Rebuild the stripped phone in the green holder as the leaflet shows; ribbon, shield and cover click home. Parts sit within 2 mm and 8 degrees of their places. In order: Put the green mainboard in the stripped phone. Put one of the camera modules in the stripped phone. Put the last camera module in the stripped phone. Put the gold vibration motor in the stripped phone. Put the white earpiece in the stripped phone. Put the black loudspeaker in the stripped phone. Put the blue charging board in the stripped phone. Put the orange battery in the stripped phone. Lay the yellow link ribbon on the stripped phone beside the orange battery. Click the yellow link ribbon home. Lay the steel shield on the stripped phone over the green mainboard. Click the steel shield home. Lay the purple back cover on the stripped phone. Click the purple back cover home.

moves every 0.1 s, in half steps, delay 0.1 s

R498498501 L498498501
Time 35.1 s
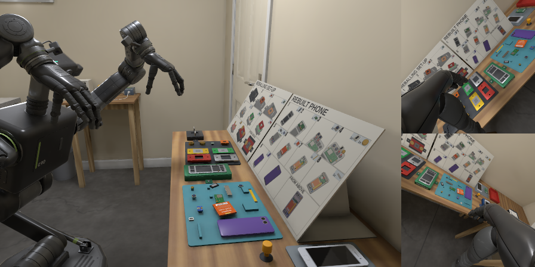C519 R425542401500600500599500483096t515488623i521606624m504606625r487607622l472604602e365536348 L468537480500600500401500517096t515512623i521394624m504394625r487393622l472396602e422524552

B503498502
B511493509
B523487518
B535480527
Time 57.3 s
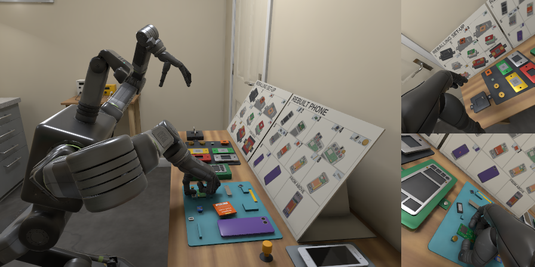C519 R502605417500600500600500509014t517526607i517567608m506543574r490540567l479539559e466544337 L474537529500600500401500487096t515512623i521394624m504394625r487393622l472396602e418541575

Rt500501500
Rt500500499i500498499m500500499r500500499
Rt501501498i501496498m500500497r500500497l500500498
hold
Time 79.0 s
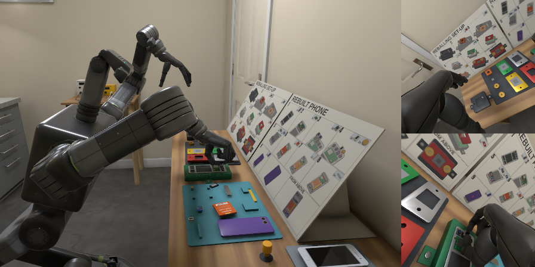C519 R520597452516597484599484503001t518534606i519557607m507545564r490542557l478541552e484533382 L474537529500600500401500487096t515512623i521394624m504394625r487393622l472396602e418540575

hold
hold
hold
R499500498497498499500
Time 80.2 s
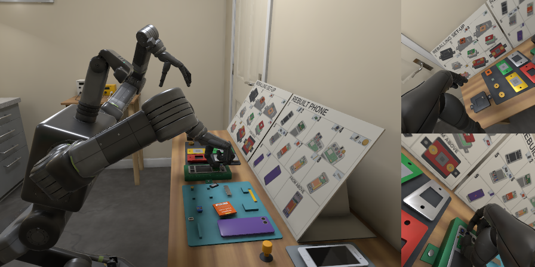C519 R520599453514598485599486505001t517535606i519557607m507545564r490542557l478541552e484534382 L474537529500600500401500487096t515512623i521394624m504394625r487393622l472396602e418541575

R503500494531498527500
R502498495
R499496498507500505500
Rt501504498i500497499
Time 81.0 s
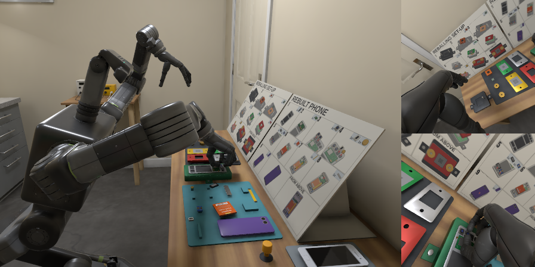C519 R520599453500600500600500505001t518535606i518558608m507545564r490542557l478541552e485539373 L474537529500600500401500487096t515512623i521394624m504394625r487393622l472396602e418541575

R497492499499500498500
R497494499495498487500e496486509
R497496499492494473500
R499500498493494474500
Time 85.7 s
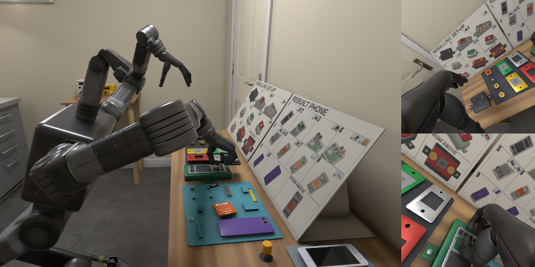C519 R520598453500600500600500508005t518532606i518561608m506544573r490541562l478539557e484538373 L474537529500600500401500487096t515512623i521394624m504394625r487393622l472396602e418540575

R494472494500502500500r499500502l501500502
R478470473500506500500
R459478450500512500500r500500502
R440488428500516500500r500499501e468482445
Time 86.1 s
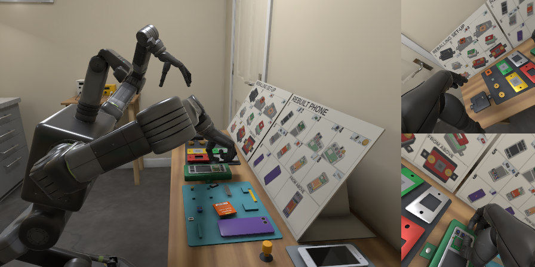C519 R518594452500600500600500506005t518533606i518561608m506543574r490541565l479539559e483536371 L474537529500600500401500487096t515512623i521394624m504394625r487393622l472396602e418540575

R429494416500520500500e461482437
R426498411500520500500
R426498411500520500500
R434510422498518501500
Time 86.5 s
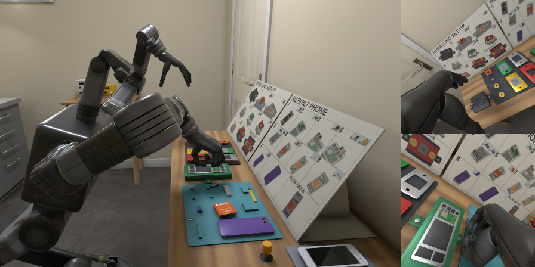C519 R506592436500600500600500494005t518533606i518561608m506543574r490540566l479539560e476533358 L474537529500600500401500487096t515512623i521394624m504394625r487393622l472396602e418541575

R445522437498516501500
R465532460498510501500
R483532482
R494522494
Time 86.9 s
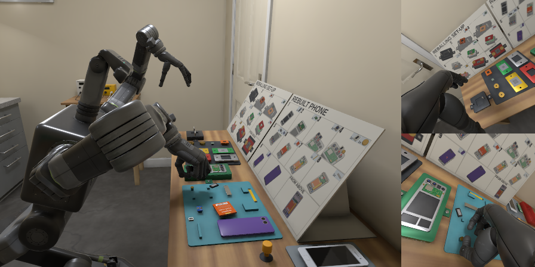C519 R495596423501600500599499483005t518533606i518561608m506543574r490540566l479539560e471535349 L474537529500600500401500487096t515512623i521394624m504394625r487393622l472396602e418541575

hold
hold
hold
hold
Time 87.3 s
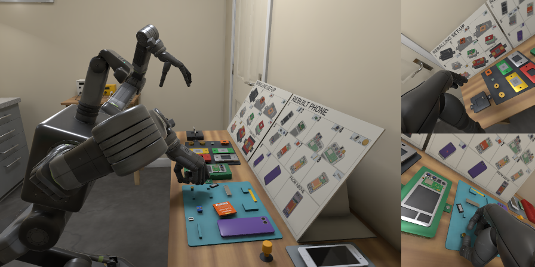C519 R495599423500600500599500483005t518533606i518561608m506543574r490540566l479539560e472536349 L474537529500600500401500487096t515512623i521394624m504394625r487393622l472396602e418541575

hold
R499502498
R497508499
R497512499
R497510499
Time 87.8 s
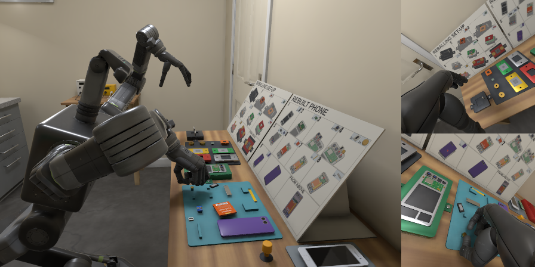C519 R495600423500600500599500483005t518533606i518561608m506543574r490540566l479539560e472536349 L474537529500600500401500487096t515512623i521394624m504394625r487393622l472396602e418541575

R499508498
R499506498e501498502
R499504498
hold
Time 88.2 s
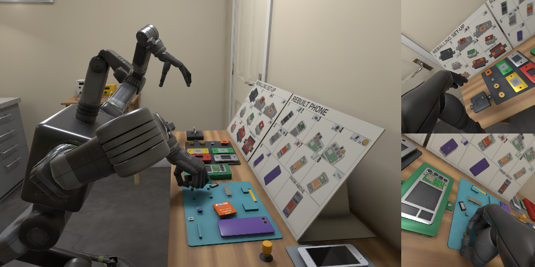C519 R495602423500600500599500483005t518533606i518561608m506543574r490540566l479539560e473537349 L474537529500600500401500487096t515512623i521394624m504394625r487393622l472396602e418541575

hold
hold
Rt500501500i500498499
Rt499505500i500494499
hold
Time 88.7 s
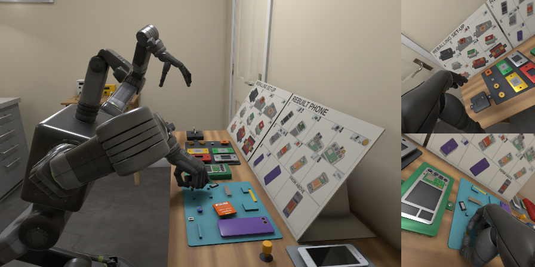C519 R495602423500600500599500483004t518533606i518561608m506543574r490540566l479539560e473536350 L474537529500600500401500487096t515512623i521394624m504394625r487393622l472396602e418541575

Rt500504500
Ri500495500
Rt500498499i500499499
Rt501500498i501497498m500501498r500500498l500500498
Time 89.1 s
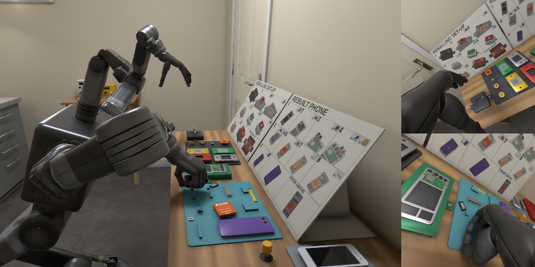C519 R495602423500600500599500483000t517536607i518556608m506543573r490540566l479539560e473536350 L474537529500600500401500487096t515512623i521394624m504394625r487393622l472396602e418541575

Rt501501498m500500497r500500497
Rt501503499i501496499l501500497
Rt500503499m500500497r500500497
Rm500500497r500500497l501501497
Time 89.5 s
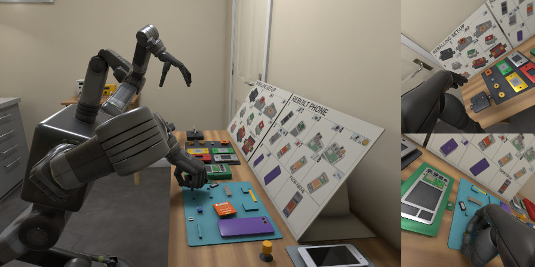C519 R495602423500600500599500483000t518535606i519555607m506543571r490540563l479539557e473536349 L474537529500600500401500487096t515512623i521394624m504394625r487393622l472396602e418541575

Rt500504499m500500497
Rm500500497r500500497l500500498
Rm501500497r500501497l500500498
R497494499
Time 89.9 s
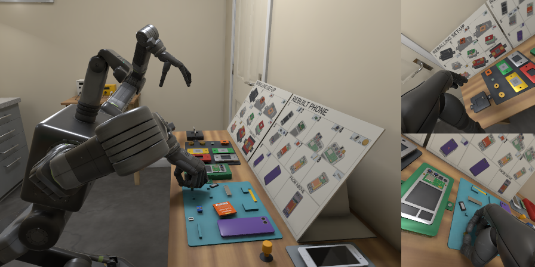C519 R495602423500600500599500483000t518535606i519555608m506543567r490540560l479540554e473536349 L474537529500600500401500487096t515512623i521394624m504394625r487393622l472396602e418541575

R497482499m500501498l500501499
R505466504
R517450514501500497500t500504498i500495498r500501499l500501499
R534450529498500492500
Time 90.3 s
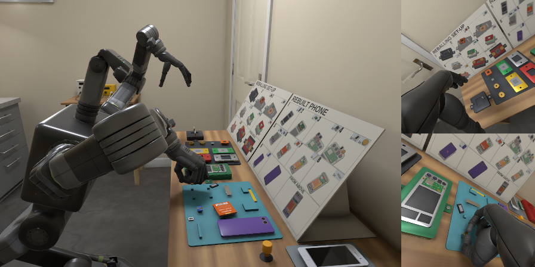C519 R496598423500600500599500483000t518536606i519555608m506544565r490541558l478541553e472535349 L474537529500600500401500487096t515512623i521394624m504394625r487393622l472396602e418541575

R556466549497500486500
R572486565498500483500e534484575
R580496570498500483500
R577500565497500481500
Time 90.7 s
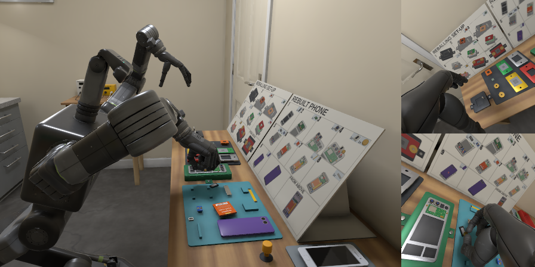C519 R508593434509600498598491483000t517536606i519555609m506544564r490542557l478541552e475532359 L474537529500600500401500487096t515512623i521394624m504394625r487393622l472396602e418541575

R565508556498500483500
R548518542500500487500
R527524524
R512524509
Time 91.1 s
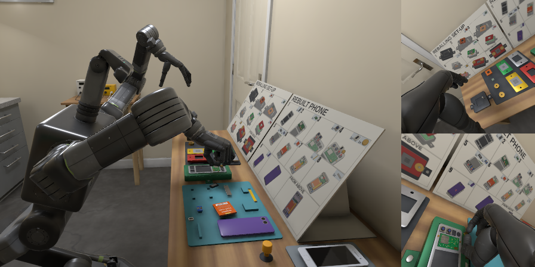C519 R520595445518598496597481483000t517536606i519555609m506544564r490542557l478541552e481532373 L474537529500600500401500487096t515512623i521394624m504394625r487393622l472396602e418541575

hold
hold
R496498497
hold
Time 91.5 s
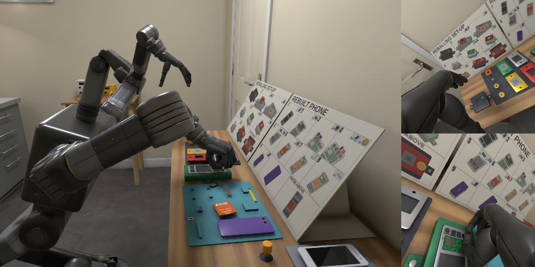C519 R521598446519598497597481483000t517536606i519555609m506544564r490542557l478541552e483534374 L474537529500600500401500487096t515512623i521394624m504394625r487393622l472396602e418541575

hold
R499500498
R499502498
R499504498
R499504498499500498500
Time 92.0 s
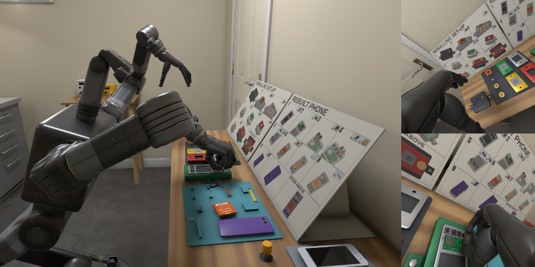C519 R521598445519598497597481483000t517536606i519555609m506544564r490542557l478541552e483534374 L474537529500600500401500487096t515512623i521394624m504394625r487393622l472396602e418541575

hold
R497500499
R496500497
R496500497
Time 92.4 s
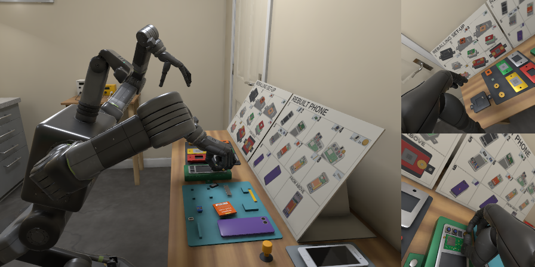C519 R521599446520598496597480483000t517536606i519555609m506544564r490542557l478541552e483534375 L474537529500600500401500487096t515512623i521394624m504394625r487393622l472396602e418541575

R496500497502500504500
R497500499502500508500
R499500498504500511500
R499500498503500514500
